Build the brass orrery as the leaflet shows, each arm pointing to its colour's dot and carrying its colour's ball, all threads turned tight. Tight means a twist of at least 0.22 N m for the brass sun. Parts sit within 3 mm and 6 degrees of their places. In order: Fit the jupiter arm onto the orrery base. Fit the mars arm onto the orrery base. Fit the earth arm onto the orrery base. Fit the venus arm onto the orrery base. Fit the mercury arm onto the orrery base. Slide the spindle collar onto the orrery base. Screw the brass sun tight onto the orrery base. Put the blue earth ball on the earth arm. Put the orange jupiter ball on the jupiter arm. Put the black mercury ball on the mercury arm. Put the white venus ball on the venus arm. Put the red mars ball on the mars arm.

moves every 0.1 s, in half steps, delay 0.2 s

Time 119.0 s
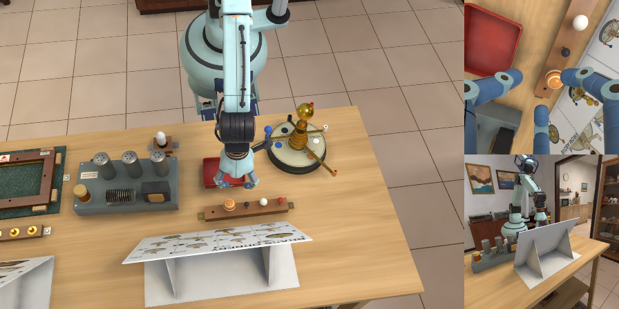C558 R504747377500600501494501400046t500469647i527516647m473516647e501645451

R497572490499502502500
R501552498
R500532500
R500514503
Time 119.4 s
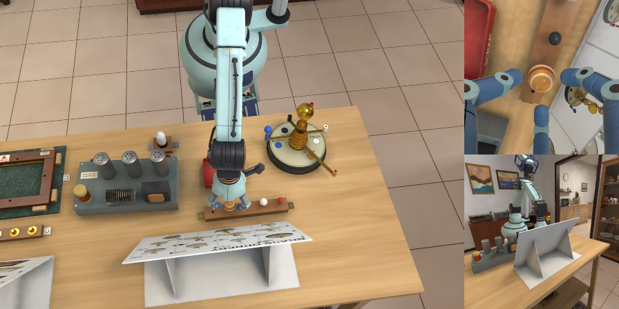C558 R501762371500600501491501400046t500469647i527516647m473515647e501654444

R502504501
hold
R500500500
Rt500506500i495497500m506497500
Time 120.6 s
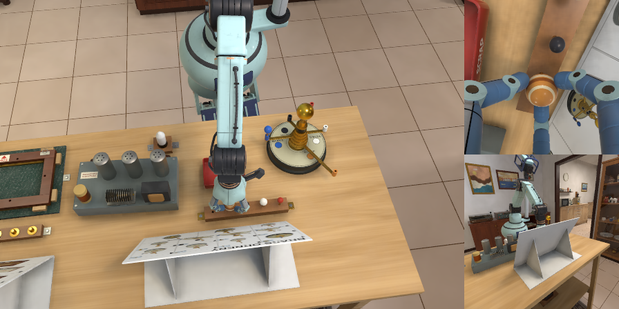C558 R502766371500600500492500400030t500477646i521511646m480511646e501655444

R500488500
R500474500
R500460500
R504450501
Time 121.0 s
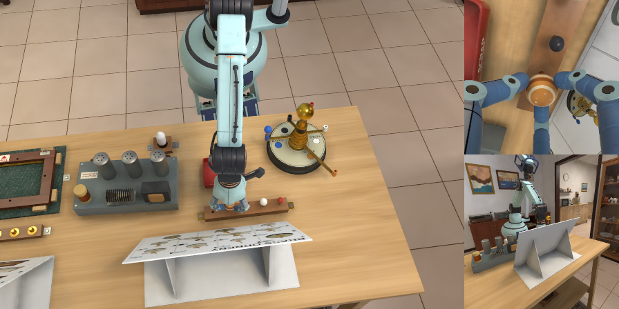C558 R502764372500600500492500400030t500477646i521511646m480511646e501654444

R525438507
R547432515
R569442522
R586454527
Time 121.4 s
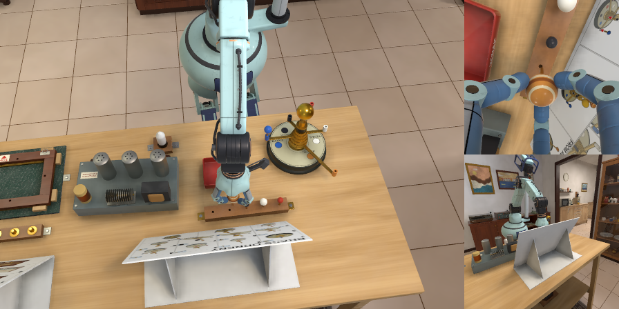C558 R507750373500600500492500400030t500477646i521511646m480511646e503647450

R594466529
R597474532
R599478533
R597482532
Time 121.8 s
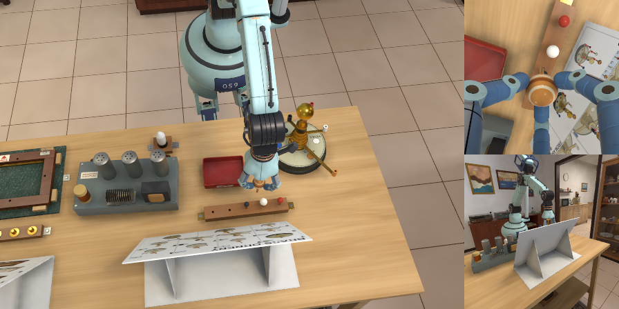C558 R527742380500600500492500400030t500477646i521511646m480511646e511641456

R600484531
R600484531
R600486531
R599490533
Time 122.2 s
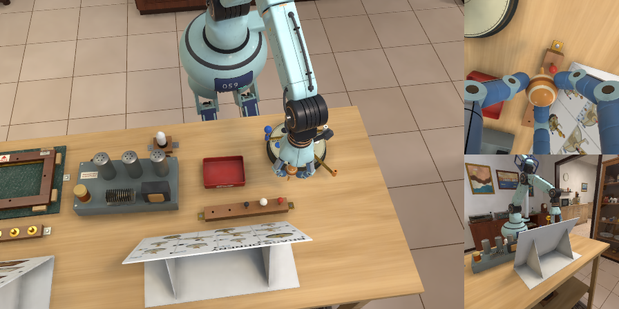C558 R546738386499600500492500400030t500477646i521511646m480511646e517639460

R602494533
R599502530
R581520526
R563532520
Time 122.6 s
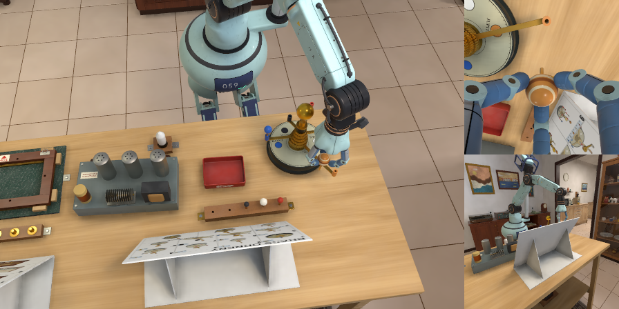C558 R568736394499600500491500400030t500477646i521511646m480511646e526640462

R537534512t500512495m514491493
R513528506
R502516501
R498506499
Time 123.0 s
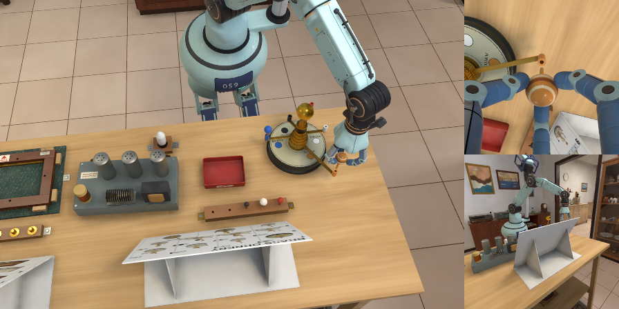C558 R580743398500600500491500400030t500477646i521511646m480511646e534644461

hold
hold
hold
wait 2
R500504500500500497500
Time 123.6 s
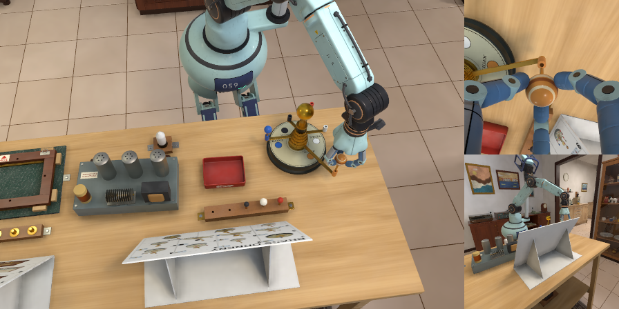C558 R580744397500600500492500400030t500477646i521511646m480511646e534645461

R500510500501500496500
R500512500
R500512500501500498500
R500510500
R500510500
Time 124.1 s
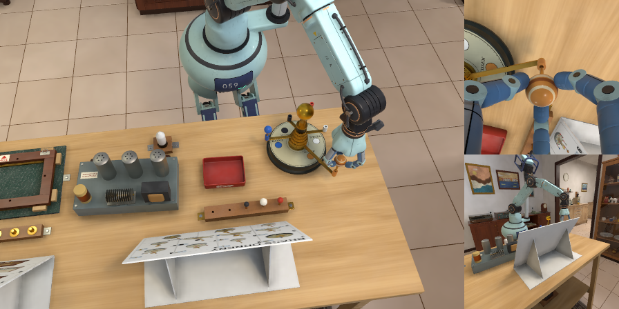C558 R580746397502600501492501400030t500477646i521511646m480511646e533645461

hold
R500502500
hold
hold
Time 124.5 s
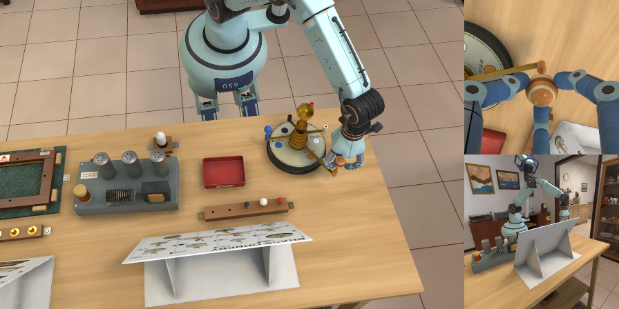C558 R580748397502600501492501400030t500477646i521511646m480511646e534646460

R500510500
R500520500
R500518500
R500512500
R500506500
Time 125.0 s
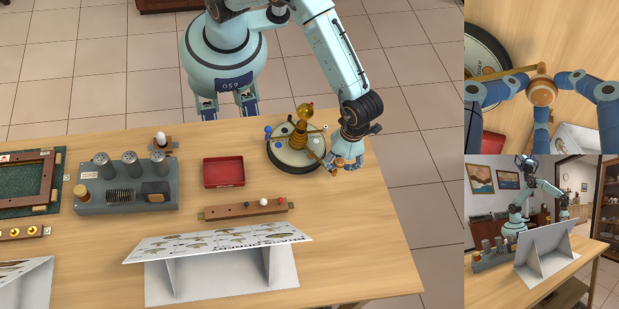C558 R580750397502600501492501400030t500477646i521511646m480511646e534647459

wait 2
Rt500506497i492496497m507496497
Rt500500501i499500500m501500500
R500500500t500498500i502501500m498501500
R500498500t500496500i504502500m497502500
R500486500t500494500i505503500m495503500
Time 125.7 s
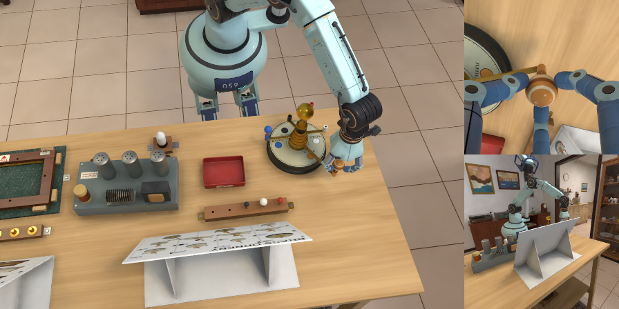C558 R580752397502600501492501400033t500475647i522512646m478512646e534647459

R498472499t500504500i497499500m503499500
R487458494t500504500i497498500m504498500
R470450489t500505500m504498500
R442460479t500503500i497498500m503498500
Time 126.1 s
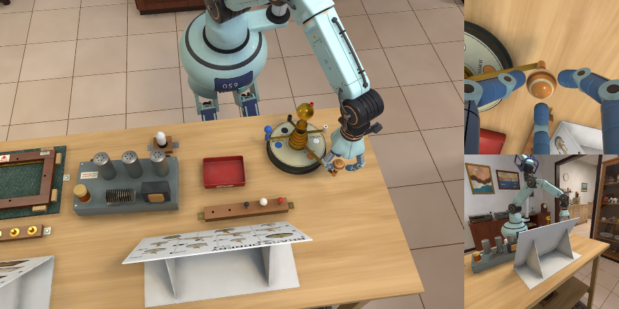C558 R579747397502600501492501400037t500474647i523513646m477513646e534646460

R418480471500500503500t500504498i495498498m505497498
R405496465t500501500i498499500m502499500
R402510465t500504499i496498499m505498498
R402518465t500499501i500500501m499501501
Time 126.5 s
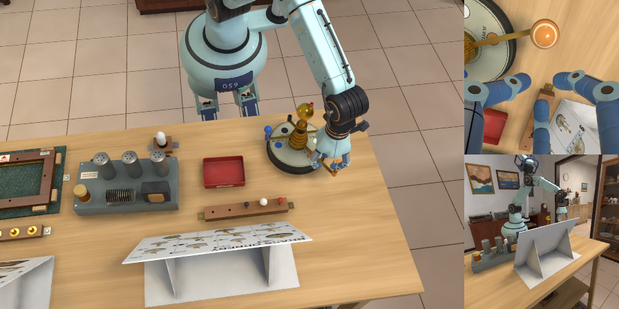C558 R565740392502600501492501400026t500479645i519511645m482510646e527642461

R402522465499500502500t500503499i496498499m504497499
R405524465t500498501i501501501m498501501
R404526467m498501501
R404532467499500502500
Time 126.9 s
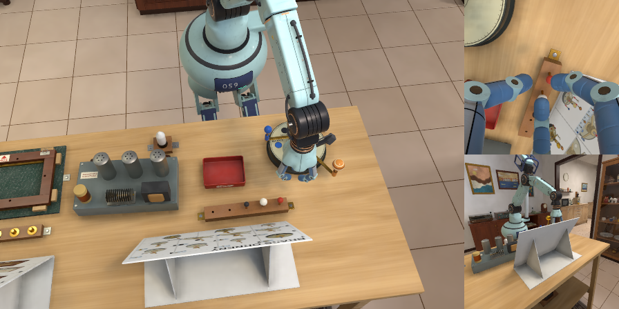C558 R541745383501600501492501400021t500481646i516510645m484509645e517642456

R409536466
R415546468
R424556473498500503500
R451562484
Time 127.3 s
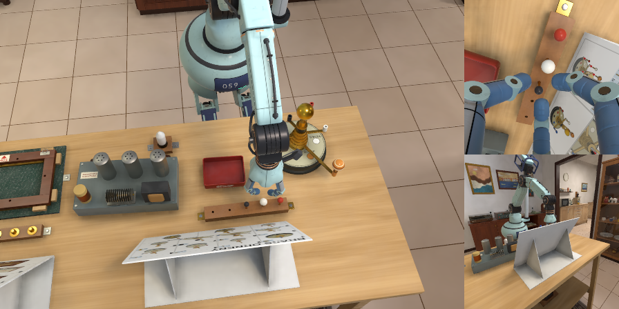C558 R523752376501600501492501400026t500479646i518511646m482510646e511646452

R478560493
R494546498
R500530500
R500516500
